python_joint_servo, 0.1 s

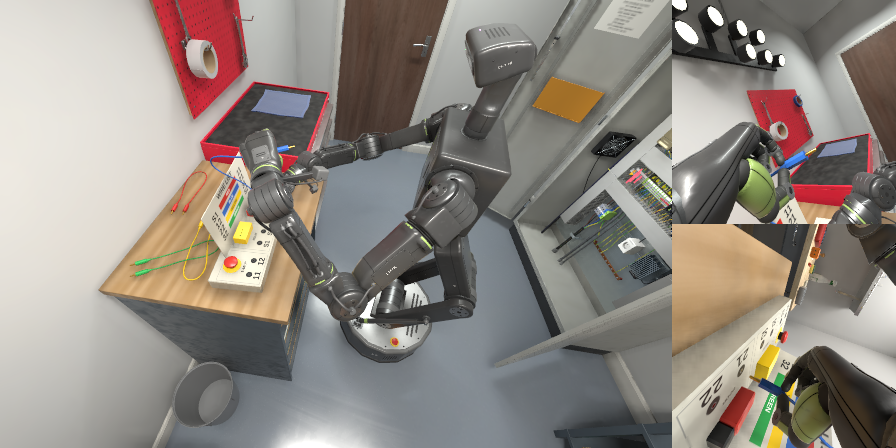R joints 57 -1 -64 72 59 -30 -85, 574 223 1004, 82 40 -40, -45 90 -1, 0, tips 18 36 106, 19 54 108, 6 44 68, -9 41 60, -21 41 55. L joints 39 43 11 106 100 -73 -9, 478 247 1250, 31 -70 -64, -55 41 -72, 0, tips 17 -38 105, 19 -56 107, 6 -45 63, -10 -43 56, -22 -42 51. Torso joints 467. Base. Camera 172 718 1630, 17 -63 -76, -93 -35 8
right.servo_j([0.989, -0.019, -1.122, 1.251, 1.022, -0.517, -1.486])
right.gripper.move(0.000)
right.move_thumb(0.018, 0.036, 0.106)
right.move_index(0.019, 0.054, 0.108)
right.move_middle(0.006, 0.044, 0.068)
right.move_ring(-0.009, 0.041, 0.060)
right.move_little(-0.021, 0.041, 0.055)
left.servo_j([0.675, 0.745, 0.185, 1.858, 1.741, -1.273, -0.164])
left.gripper.move(0.000)
left.move_thumb(0.017, -0.038, 0.105)
left.move_index(0.019, -0.056, 0.107)
left.move_middle(0.006, -0.045, 0.063)
left.move_ring(-0.010, -0.043, 0.056)
left.move_little(-0.022, -0.042, 0.051)
torso.move(0.467)
base.move(0.000, 0.000, 0.000)

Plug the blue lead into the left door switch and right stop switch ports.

right.servo_j([0.989, -0.018, -1.122, 1.249, 1.024, -0.516, -1.490])
right.move_thumb(0.018, 0.038, 0.105)
right.move_index(0.019, 0.052, 0.107)
right.move_ring(-0.010, 0.041, 0.060)
left.servo_j([0.621, 0.750, 0.215, 1.844, 1.808, -1.382, -0.471])
left.move_thumb(0.018, -0.043, 0.103)
left.move_index(0.020, -0.052, 0.104)
left.move_middle(0.006, -0.044, 0.063)
left.move_ring(-0.011, -0.042, 0.056)
left.move_little(-0.021, -0.041, 0.052)
